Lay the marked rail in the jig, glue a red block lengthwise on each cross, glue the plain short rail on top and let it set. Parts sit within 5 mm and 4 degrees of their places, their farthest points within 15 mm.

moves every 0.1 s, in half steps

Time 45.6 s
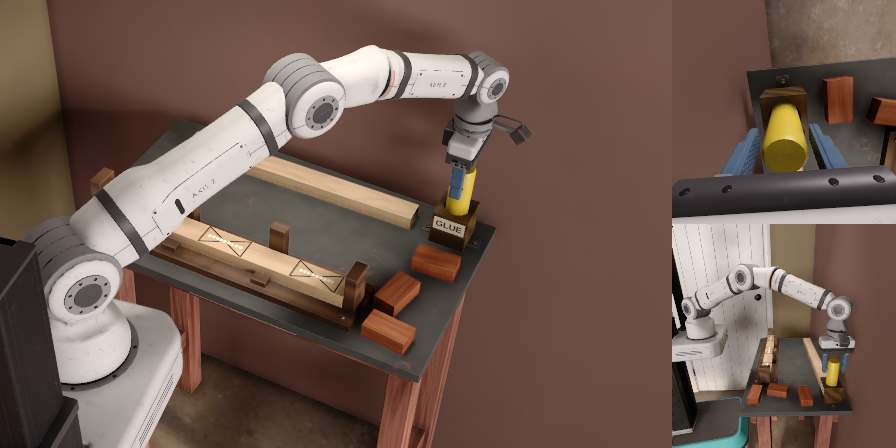C543 R576788592500600500459501409056e503708538

R496432495
R492424481500498500500
R484430461500496500503
R476458439500496500500
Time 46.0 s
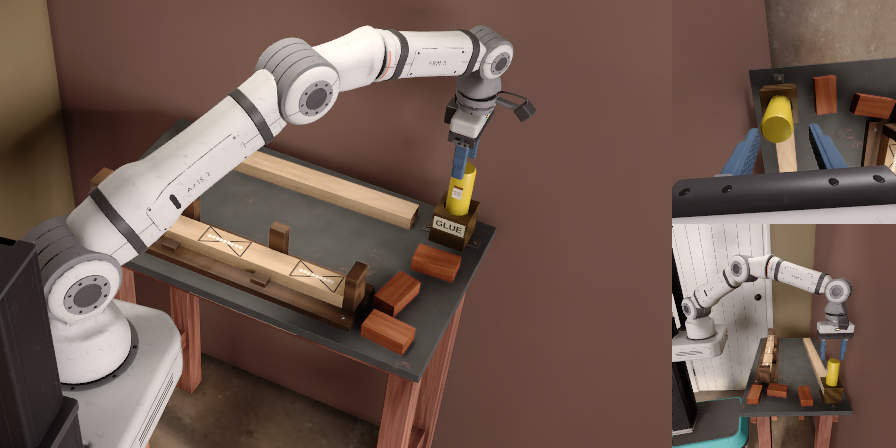C543 R574774588501600500460501408056e500699535

R469496427499496502500
R469540427499494502500
R473574435
R480600450500496500500
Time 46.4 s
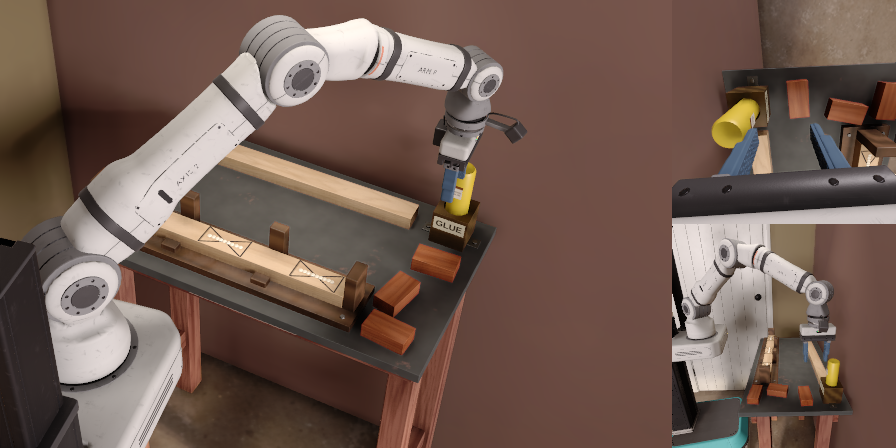C543 R569780574500600500463500407059e496688527

R486608465
R492604481
R496594489
R498572493
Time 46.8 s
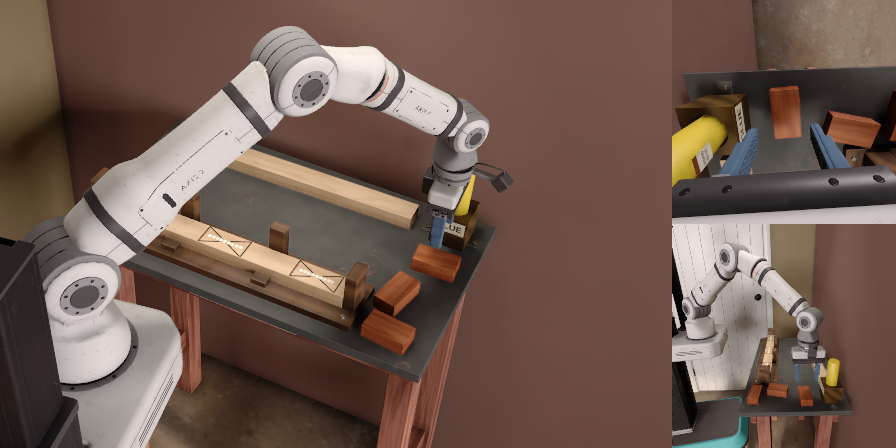C543 R567801569500600500464500407059e500692528

R498550496
R500524500
hold
hold
